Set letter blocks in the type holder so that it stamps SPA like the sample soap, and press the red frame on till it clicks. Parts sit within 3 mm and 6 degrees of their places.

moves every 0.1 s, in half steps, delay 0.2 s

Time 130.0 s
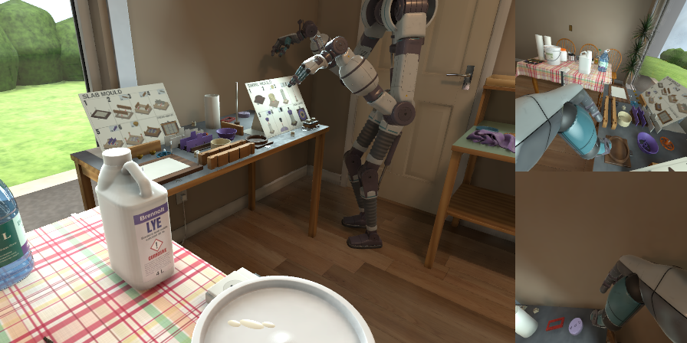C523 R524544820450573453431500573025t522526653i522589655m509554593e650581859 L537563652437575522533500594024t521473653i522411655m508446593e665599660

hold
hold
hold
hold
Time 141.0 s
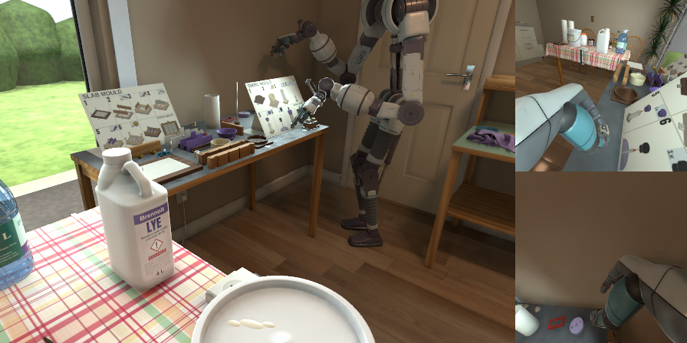C523 R524544819451573453431500572025t522526653i522589655m509554593e650581861 L545619690441580511516498599006t521461653i524424655m509445580e680598657

L497490506503536494500e488472427
L497490506501536494500e486470427
L495492506503536494500e484468430
L494492505503536494500e480464430
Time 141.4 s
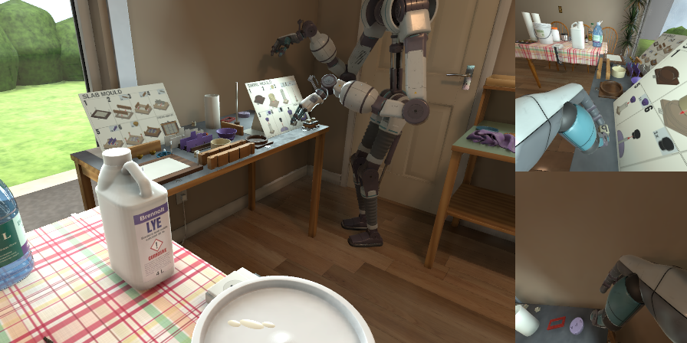C523 R524544819451573453431500572025t522526653i522589655m509554593e650581861 L544616692449582526538495592006t521461653i524424655m509445579e679593643

L495496506501536494500
L494496505501538494500
L494498503503538494500
L494496501502536496500
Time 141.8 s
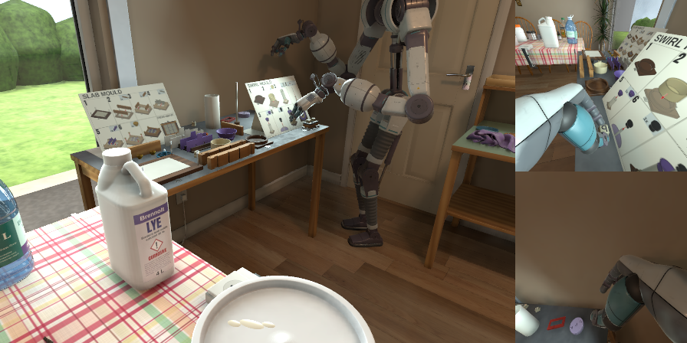C523 R524544819451573453431500572025t522526653i522589655m509554593e649581861 L544615694463584539564492577006t521461653i524424655m509445579e675586629

L494496501502536496500
L494496499502536496500e466446435
L494496499502536498500
L496500500502536498500
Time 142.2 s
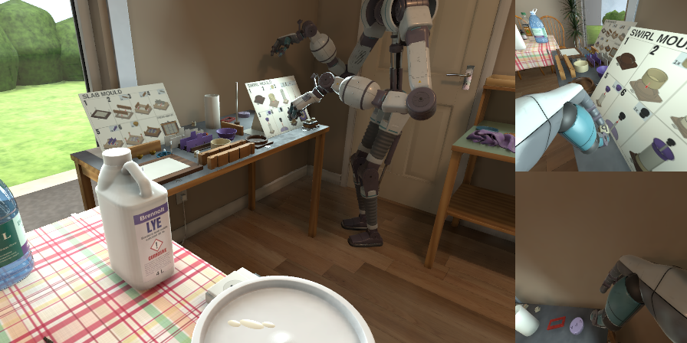C523 R524544819451573453431500572025t522526653i522589655m509554593e649581861 L543614696478585548582489557006t521461653i524424655m509445579e669577615

L496498498502536498500
L496498500504538498500
L498498500504538498500
L500498498504536500500
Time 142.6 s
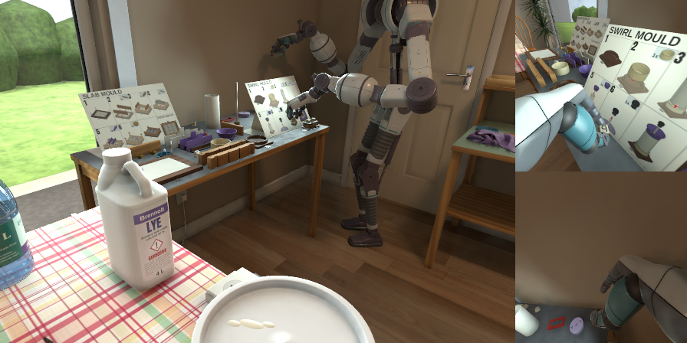C523 R524544819451573453431500572025t522526653i522589655m509554593e649581861 L543614696493585552594487532006t521461653i524424655m509445579e662565603

L502498498506536501500
L504498502506536501500
L508496505508534501500
L511496507508534503500
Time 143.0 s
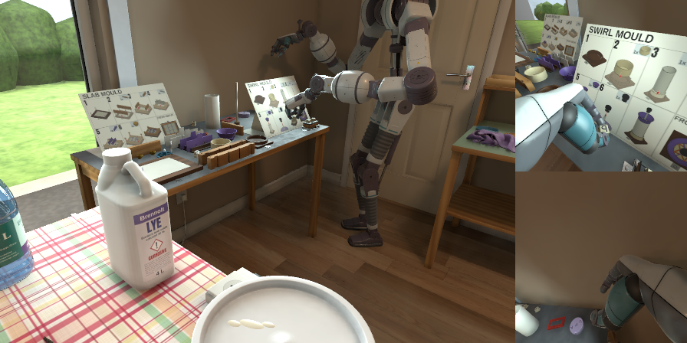C523 R524544819451573453431500572025t522526653i522589655m509554593e649581861 L544613697509584554599487505006t521461653i524424655m509445579e654554595

L519494510510536503500
L527494516510536505500
L532494523512534505500
L536494527512532505500
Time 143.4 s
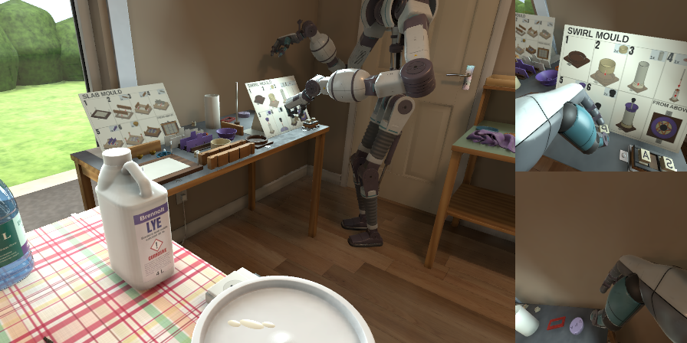C523 R524544819451573453431500572025t522526653i522589655m509554593e649581861 L547612698520582554598489481006t521461653i524424655m509445579e649547591

L536494527512534505500
L536496529510536503500
L528498525508532503500
L516500519506528501500
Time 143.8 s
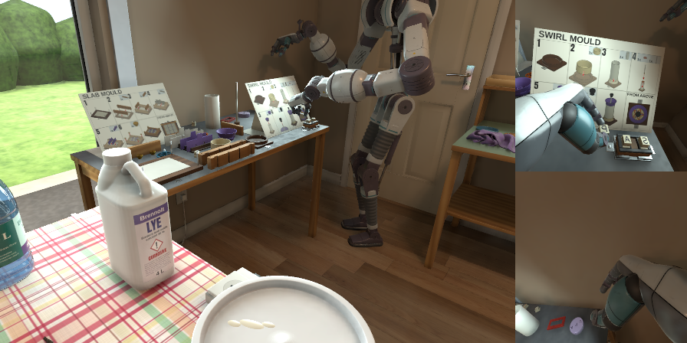C523 R524544819451573453431500572025t522526653i522589655m509554593e649581861 L556610704532578554588496453006t521461653i524424655m509445579e647546590

L509502513504522500500
L505502508502516500500
L502502504500510498500
hold
